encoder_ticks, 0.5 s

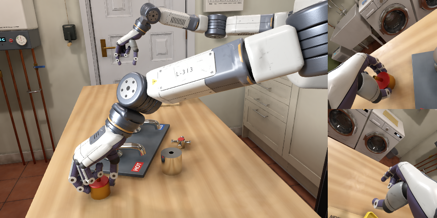R joints 88 16 -72 57 62 -68 29, 760 -75 182, 2 3 -100, 98 21 3, 30, tips 15 15 124, 15 78 125, 6 44 74, -10 40 66, -21 39 60. L joints 101 69 -121 84 62 -47 62, 602 529 28, 0 0 -100, -87 -50 0, 35, tips 15 -20 124, 24 -69 125, 6 -70 125, -10 -40 62, -21 -39 55. Torso joints 694. Base. Camera 340 941 368, 24 -91 -35, -97 -24 -4
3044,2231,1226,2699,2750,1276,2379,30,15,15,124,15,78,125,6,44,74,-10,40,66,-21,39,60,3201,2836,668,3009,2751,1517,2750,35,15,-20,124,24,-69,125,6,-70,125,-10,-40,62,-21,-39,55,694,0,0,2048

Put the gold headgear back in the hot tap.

3041,2232,1225,2700,2748,1278,2380,30,15,16,124,16,78,125,6,44,74,-10,40,66,-21,39,59,3250,2740,708,3030,2736,1210,3080,20,16,-41,119,23,-59,123,6,-61,122,-10,-41,57,-21,-40,52,697,0,0,2048
